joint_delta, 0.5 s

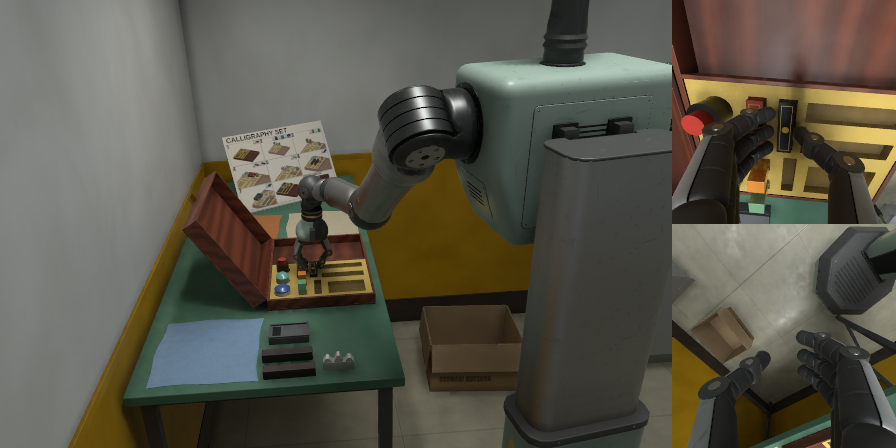R joints 86 47 -110 106 -68 -9 8, 470 -247 157, 0 0 -100, -77 64 0, 30, tips 0 -25 145, 23 23 147, 0 23 146, -23 23 146. L joints 41 1 6 43 37 -81 39, 659 332 58, 1 5 -100, -16 -99 -5, 22, tips 0 20 145, 23 -19 146, 0 -19 147, -23 -19 146. Torso joints 891. Base. Camera -769 545 858, 89 -18 -42, -22 -98 -4

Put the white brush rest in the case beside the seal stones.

R501501500502499500501499t500500500i500500499m500500500r500499499 L413527409685545374456499t500500500i500500500m500500500r500500500
